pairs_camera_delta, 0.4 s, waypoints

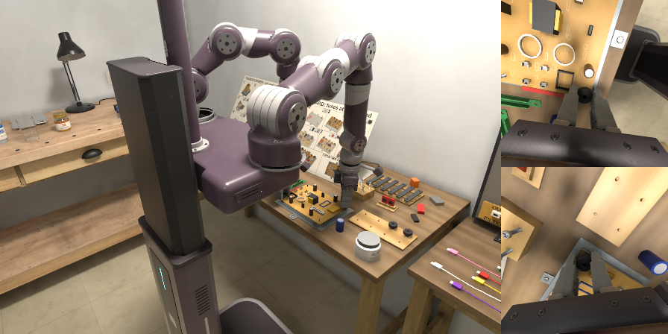R 322 117 1111, 4 88 47, -16 47 -87, 23. L 115 93 1172, 4 89 46, -77 32 -55, 23. Base. Camera 678, -5 -88 -47

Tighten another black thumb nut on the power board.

R: position x=-1 y=+0 z=-1 rotation rx=+1.5 ry=+38.2 rz=+20.9 grip=-23 | L: position x=+1 y=+0 z=+0 rotation rx=+1.9 ry=+39.3 rz=+19.7 grip=-23 | base forward=+0 left=+0 turn_left=+0.0
